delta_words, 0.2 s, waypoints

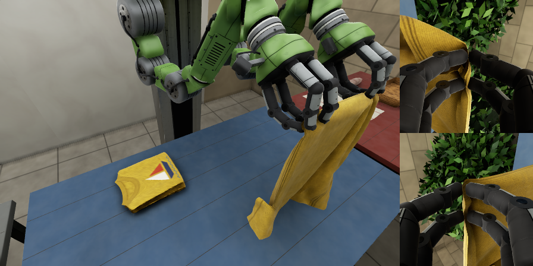R 186 178 231, 41 58 -70, -30 81 50, 0, tips 18 -10 145, 18 6 143, -18 7 144, -18 -9 145. L 352 177 331, 41 59 -70, 30 -81 -50, 0, tips 18 9 144, 18 -6 143, -18 -8 144, -18 8 144. Base. Camera 612, 2 67 74, 100 -2 0

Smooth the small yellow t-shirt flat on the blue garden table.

R right 10 down 2 near 20 tipaway 0t500525485i500468479m500467478r500535476 L right 9 down 3 near 21 tipright 1t500476486i500532478m500533478r500466477 B500500500
